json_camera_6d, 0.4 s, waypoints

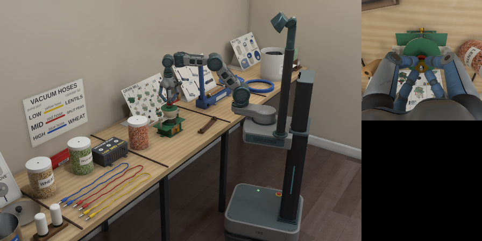R -77 -136 2599, 1 89 45, -99 8 -12, 25, tips 0 -22 157, 22 0 157, 0 22 157, -22 0 157. Base. Camera 1280, -1 -89 -45
{"arm": {"position": [-0.077, -0.136, 2.599], "rotation": [0.143, 0.442, -0.885, -0.990, 0.075, -0.123], "gripper": 0.025, "thumb": [0.000, -0.022, 0.157], "index": [0.022, 0.000, 0.157], "middle": [0.000, 0.022, 0.157], "ring": [-0.022, 0.000, 0.157]}, "base": [0.000, 0.000, 0.000]}

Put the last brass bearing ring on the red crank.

{"arm": {"position": [-0.078, -0.133, 2.599], "rotation": [0.143, 0.442, -0.886, -0.990, 0.075, -0.122], "gripper": 0.010, "thumb": [0.000, -0.017, 0.155], "index": [0.011, 0.000, 0.153], "middle": [0.000, 0.012, 0.153], "ring": [-0.011, 0.001, 0.152]}, "base": [0.000, 0.000, 0.000]}
